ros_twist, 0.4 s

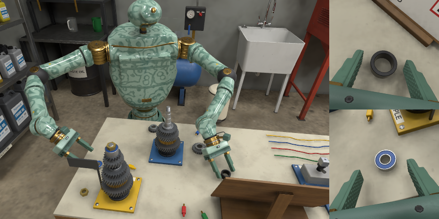R 567 -310 837, 28 71 -65, 93 -37 0, 69. L 731 257 803, 73 24 -64, 31 -95 -1, 64. Base. Camera 1275 -118 1534, -81 16 -57, 19 98 1

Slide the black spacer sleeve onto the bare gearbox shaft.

right_twist: {linear: {x: 0.000, y: 0.000, z: 0.000}, angular: {x: 0.00, y: 0.00, z: 0.00}}
right_gripper: {position: 0.069}
left_twist: {linear: {x: 0.008, y: 0.002, z: -0.011}, angular: {x: 0.00, y: -0.01, z: 0.00}}
left_gripper: {position: 0.064}
cmd_vel: {linear: {x: 0.000, y: 0.000}, angular: {z: 0.000}}
